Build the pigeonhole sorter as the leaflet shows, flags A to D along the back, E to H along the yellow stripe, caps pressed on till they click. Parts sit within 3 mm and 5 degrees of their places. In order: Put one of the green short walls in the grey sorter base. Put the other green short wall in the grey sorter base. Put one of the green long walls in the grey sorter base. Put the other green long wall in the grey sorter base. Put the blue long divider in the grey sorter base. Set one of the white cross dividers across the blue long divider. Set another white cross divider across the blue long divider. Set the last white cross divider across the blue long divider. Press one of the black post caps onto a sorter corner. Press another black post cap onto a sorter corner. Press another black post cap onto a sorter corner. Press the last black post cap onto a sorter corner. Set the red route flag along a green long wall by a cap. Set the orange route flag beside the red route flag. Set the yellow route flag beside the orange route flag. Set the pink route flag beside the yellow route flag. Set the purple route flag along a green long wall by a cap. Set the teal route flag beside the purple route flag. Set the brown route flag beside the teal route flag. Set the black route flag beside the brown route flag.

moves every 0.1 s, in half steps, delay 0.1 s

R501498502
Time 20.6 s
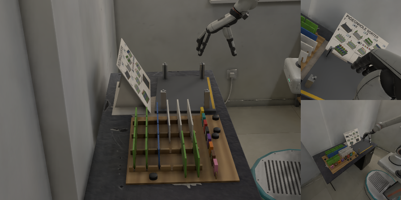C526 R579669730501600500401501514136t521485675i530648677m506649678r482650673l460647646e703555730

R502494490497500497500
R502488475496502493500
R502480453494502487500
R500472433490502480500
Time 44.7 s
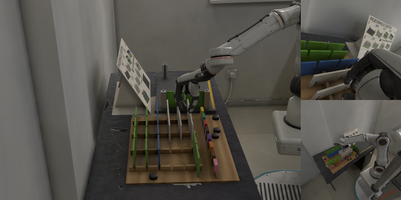C526 R536698639494600499427496568019t522546677i534587678m509587678r486557594l469556585e655606667

R511494400494464502500
R512494399494462502500
R513492400495462504500
R512494402495462504500
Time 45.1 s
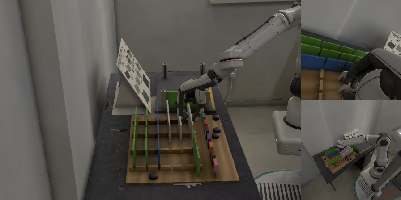C526 R539697617494600496411496545019t522546677i534587678m509587678r486557594l469556585e656606665

R510494403494462502500
R510496403494462502500
R510496403493464504500
R510502409494466502500
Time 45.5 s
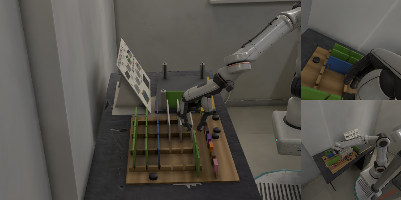C526 R541696595493600493402495519019t522546677i534587678m509587678r486557594l469556585e656606662

R508510421494470502500
R505516448494480502500
R503520473496488501500
R502514490
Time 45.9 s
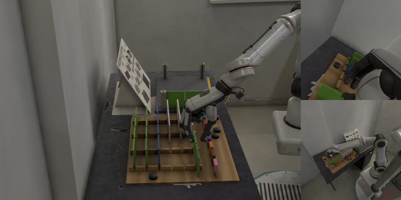C526 R542699580494599490400494500019t522546677i534587678m509587678r486557594l469556585e653607658

hold
R501498502
hold
R501500502
R500512503
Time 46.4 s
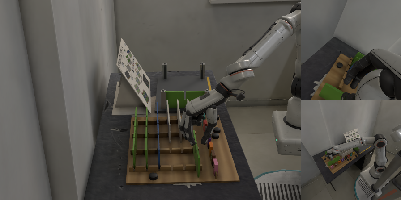C526 R543700579494599489400493499019t522546677i534587678m509587678r486557594l469556585e653608658

R498528504
R500540503
R500544503t500503500i500497500m500497500
R501536502t500505500i500495500m500495500
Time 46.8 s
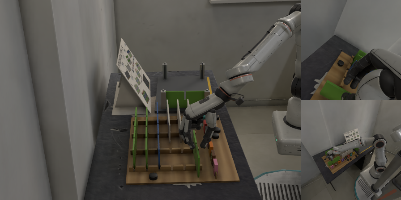C526 R542706580494599489400494499019t522546677i534587678m509587678r486557594l469556585e651608657

R501524502i500494500m500495500
R503512503t500504500i500494500m500495500
Rt500504500i500494500m500495500
R501496502t500504500i500494500m500494500
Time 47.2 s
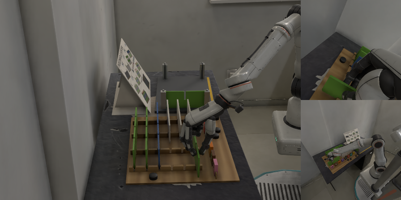C526 R542712580494599489400494499008t522551677i534580678m509581678r486557594l469556585e650609655

R501494502t499502500i500497500m500494500
R501484502t500506498i499496498m500498498l501500499
R501474502t501517494i498493497m499495496r500501497l501500497
R501462502t503526490i497489495m499490494r500500496l501500496
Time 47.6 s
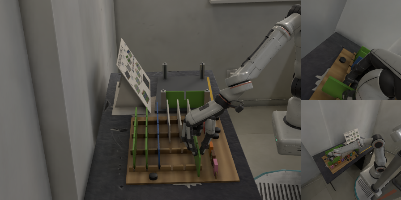C526 R542711580494599489400493499003t521552677i534576679m509576679r486557594l470556585e650609656

R501454502t503527490i497487495m499488494r500500496l501500496
R501438502t503526490i497486495r499500496l501501496
R501428502m498488494r499500496l501501496
R501428502r500501496l500501497
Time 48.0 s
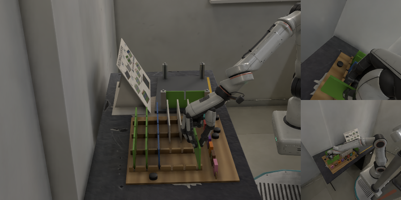C526 R542701580493599488400493499000t521555676i534576678m510577678r486557588l470556580e653608658

R501436502r500501496l500501497
R501452502
R501468502r500501496l500501497
R501484502
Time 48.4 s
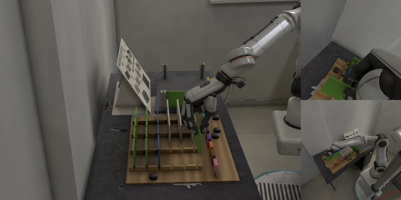C526 R542688580493599488400493499000t521555676i534575678m508577677r486558584l470558576e655607660

Rr499501497l500501497
Rr499502498
hold
R501496504500502500500
R501496523500506500500
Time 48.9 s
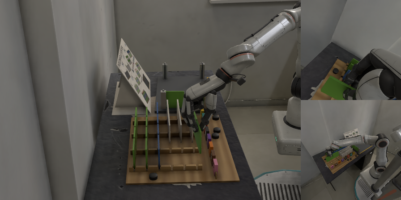C526 R542686580494599489400494499000t521555676i534575678m508577677r486560580l469559572e655607660

R503496546500510500500
R504496574502514499500
R504496592502518499500
R505496605502522499500
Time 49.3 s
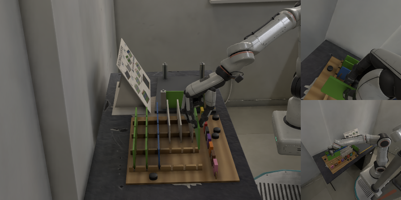C526 R542686589493599489400494506000t521555676i534575678m508577677r486560579l469559572e658605664

R506496609502524499500
R506494612503524497500
R505494615504524499500
R503494615504526499500
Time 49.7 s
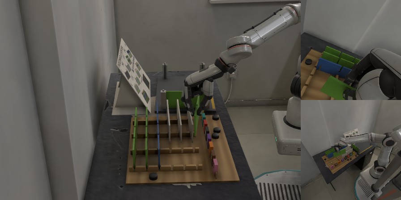C526 R543685612492599490403495522000t521555676i534575678m508577677r486560579l469559572e666604671

R503496612505526496500
R506496612505524496500
R504496614504524499500
R504494614504524499500
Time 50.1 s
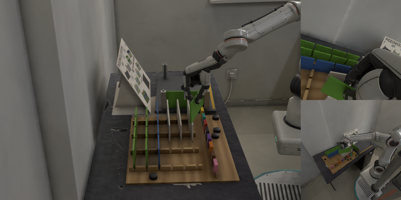C526 R544684639492599493409496542000t521555676i534575678m508577677r486560579l469559572e674603676

R504496614504524499500t504526490i496486494r500501500
R504496614506524498500
R504496611506526498500
R504494611504526499500
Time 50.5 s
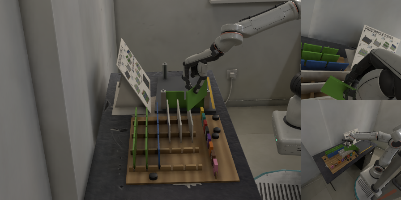C526 R544684660492600495417496555000t521555676i533575678m508577677r486560580l469559572e678604677

R504494614504524499500
R503496615504524499500
R501496616504526499500
R498496613506526498500
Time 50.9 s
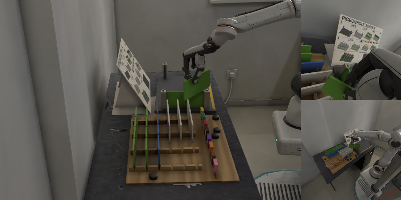C526 R545683684493600497428496569000t521555676i533575678m508577677r486561580l469559572e678604676

R497496615506524498500
R496496613504524499500
R494494614504526499500
R493494613504526499500
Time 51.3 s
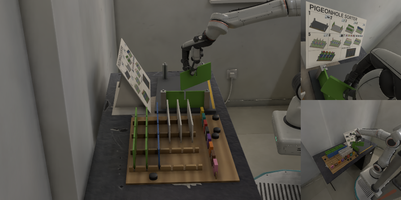C526 R544682709494600500442497581000t521555676i533575678m508577677r486561580l469559572e673603676

R490496613506524498500
R487496613506524498500
R484496612504526499500
R483496611504524499500
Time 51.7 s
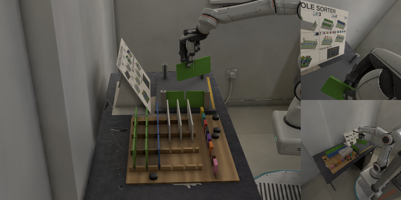C526 R541681736496600502459496591000t521555676i533575678m508577677r486561580l469559572e659605680

R483496611504524499500
R483496611504524499500
R483496611506524500500
R483496611506524500500
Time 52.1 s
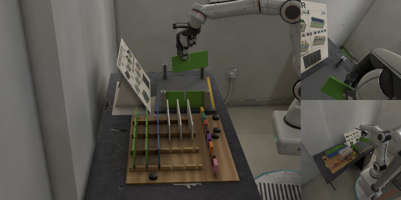C526 R537681760498600503476496597000t521555676i533575678m508577677r486561580l469559572e645609688

R482496612504524499500
R482496609504524499500
R482498609504524499500
R485504598504522499500
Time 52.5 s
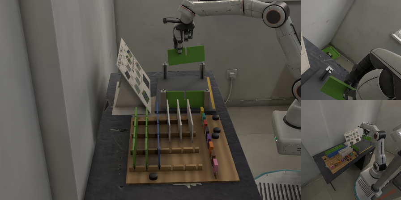C526 R534680781499600505492495600000t521555676i533575678m508577677r486561580l469559572e634615697

R488512583504518499500
R492518555503512500500
R497520530503506500500
R499512511
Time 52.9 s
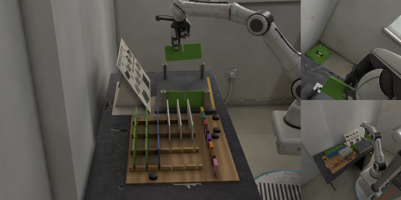C526 R531683799501600506506494600000t521555676i533575678m508577677r486561580l469559572e622627708

hold
hold
hold
hold
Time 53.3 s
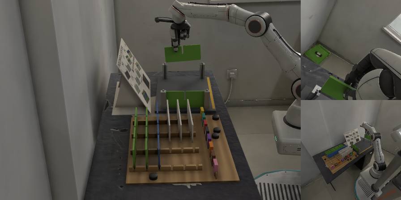C526 R531685800501600507506493600000t521555676i533575678m508577677r486561580l469559572e621628709

R500498497501502502500
R502496496
R502496496500500500500
hold
